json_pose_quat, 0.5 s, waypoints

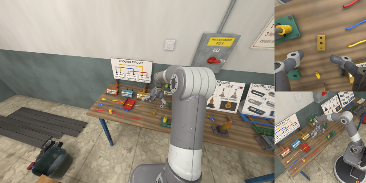R 608 -32 125, 0 0 -100, 56 83 0, 66, tips 0 -55 176, 30 125 157, 0 34 162, -30 122 159. Base. Camera 26 154 746, 78 -2 -63, -3 -100 0
{"arm": {"position": [0.608, -0.032, 0.125], "rotation": [0.001, -0.295, -0.955, 0.000], "gripper": 0.066, "thumb": [0.000, -0.055, 0.176], "index": [0.030, 0.125, 0.157], "middle": [0.000, 0.034, 0.162], "ring": [-0.030, 0.122, 0.159]}, "base": [0.000, 0.000, 0.000]}

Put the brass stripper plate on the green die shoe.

{"arm": {"position": [0.612, -0.028, 0.053], "rotation": [0.001, -0.274, -0.962, 0.000], "gripper": 0.043, "thumb": [0.000, -0.034, 0.160], "middle": [0.000, 0.030, 0.159], "ring": [-0.030, 0.125, 0.157]}, "base": [0.001, 0.000, 0.001]}
